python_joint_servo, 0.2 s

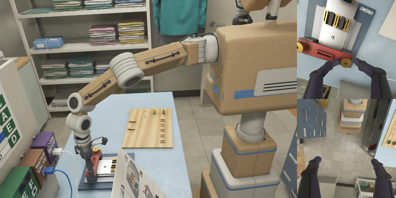R joints 133 -2 -100 84 -84 43 84, 343 -50 393, 0 0 -100, 0 100 0, 126, tips 0 -74 146, 0 74 147. L joints 82 122 -133 60 -45 27 54, -125 729 77, 0 0 -100, -96 -29 0, 35, tips 0 26 146, 0 -25 146. Torso joints 572. Base. Camera -816 527 780, 86 -6 -50, -10 -99 -5
right.servo_j([2.314, -0.037, -1.742, 1.462, -1.465, 0.753, 1.474])
right.gripper.move(0.126)
right.move_thumb(0.000, -0.074, 0.146)
right.move_index(0.000, 0.074, 0.147)
left.servo_j([1.423, 2.127, -2.319, 1.039, -0.788, 0.478, 0.941])
left.gripper.move(0.035)
left.move_thumb(0.000, 0.026, 0.146)
left.move_index(0.000, -0.025, 0.146)
torso.move(0.572)
base.move(0.000, 0.000, 0.000)

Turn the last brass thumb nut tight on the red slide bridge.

left.servo_j([1.520, 2.148, -2.259, 0.982, -0.934, 0.409, 1.279])
left.gripper.move(0.036)
left.move_index(0.000, -0.026, 0.146)
